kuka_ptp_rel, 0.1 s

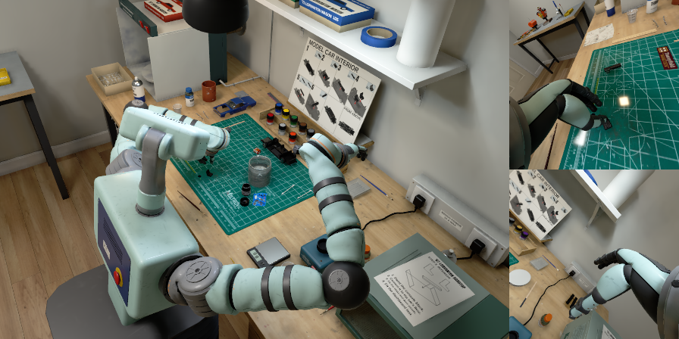R joints 115 75 -62 111 99 -91 88, 561 -159 1183, 33 7 -94, 94 10 34, 81, tips 13 -10 103, 18 89 104, 3 90 105. L joints 60 85 -56 120 121 -138 -125, 437 409 850, 33 6 -94, 59 -79 15, 15, tips 13 -25 105, 20 -53 105, 5 -53 105. Torso joints 173. Base. Camera -111 -705 1889, 43 62 -66, 84 -54 3

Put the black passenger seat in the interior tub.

R: PTP_REL {A1 -0.03, A2 -0.04, A3 -0.01, A4 -0.07, A5 -0.03, A6 0.03, A7 -0.05}
L: PTP_REL {A1 -1.15, A2 0.75, A3 0.14, A4 2.28, A5 -1.17, A6 0.75, A7 -0.21}
